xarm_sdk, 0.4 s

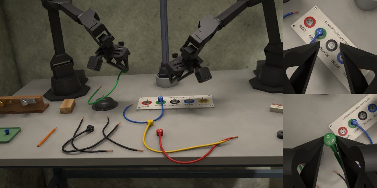R 231 -151 157, -40 31 -86, 58 81 3, 21. L 243 48 103, -39 -39 -83, -70 71 -1, 36. Camera 1382 81 511, -92 -14 -37, -11 99 -9
right.set_servo_cartesian([231.4, -151.1, 156.8, 178.3, -30.4, 145.4])
right.set_gripper_position(272)
left.set_servo_cartesian([243.5, 48.4, 103.4, -179.1, -33.4, -136.1])
left.set_gripper_position(464)

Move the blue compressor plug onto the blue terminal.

right.set_servo_cartesian([230.7, -205.7, 155.6, 178.5, -30.3, 145.6])
right.set_gripper_position(143)
left.set_servo_cartesian([237.8, -5.7, 76.1, -179.1, -31.2, -143.7])
